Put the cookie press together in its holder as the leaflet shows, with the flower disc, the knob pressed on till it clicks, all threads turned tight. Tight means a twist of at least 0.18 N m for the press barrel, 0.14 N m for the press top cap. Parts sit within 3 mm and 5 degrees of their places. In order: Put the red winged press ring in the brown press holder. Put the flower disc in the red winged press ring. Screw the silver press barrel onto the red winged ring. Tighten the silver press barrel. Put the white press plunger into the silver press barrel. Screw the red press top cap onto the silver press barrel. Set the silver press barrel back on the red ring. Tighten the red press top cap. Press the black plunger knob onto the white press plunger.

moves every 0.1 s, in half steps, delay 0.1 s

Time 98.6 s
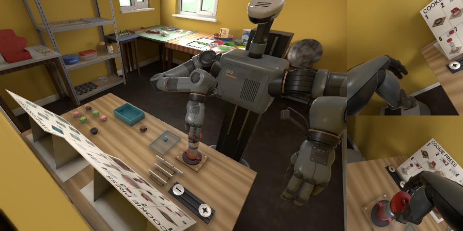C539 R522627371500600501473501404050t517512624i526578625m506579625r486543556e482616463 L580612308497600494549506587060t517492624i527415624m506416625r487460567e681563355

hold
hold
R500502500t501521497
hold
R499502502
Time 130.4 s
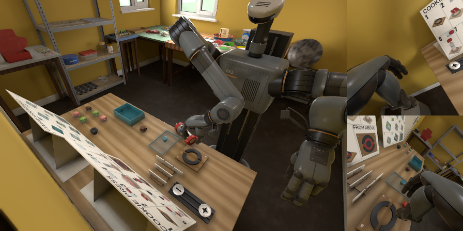C539 R522634372500600500419500558040t517519624i526575625m506575625r487540566e509543427 L580612308497600494549506587060t517492624i527415624m506416625r487460567e681562355

R500500500500496500500e506494502
R500498500501472498500e498490510
R499500502501446498500
R499500502499422497500
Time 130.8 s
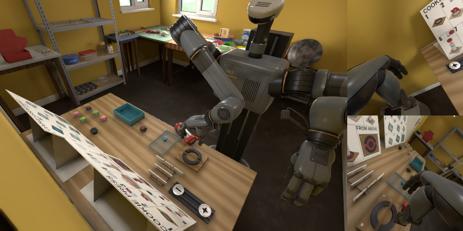C539 R522634372500600500415500552064t516506624i527587625m506587625r487540566e510541428 L580612308497600495549506587060t517492624i527415624m506416625r487460567e681563355

R501502503499406497500
R502500501499398497500e467482562
R502502501502396497500
R503502499502396497500
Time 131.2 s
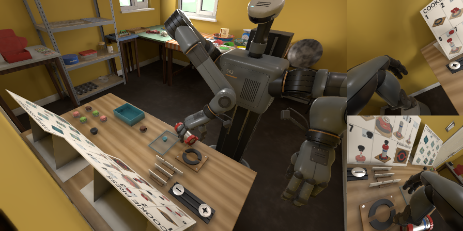C539 R522634372500600500401500489065t516506624i527588625m506587625r487540566e504538438 L580612308497600495549506587060t517492624i527415624m506416625r487460567e681562355

R504502501501396496500e446508589
R503500502499396494500
R503500502499394494500e455522593
R502502501501396496500
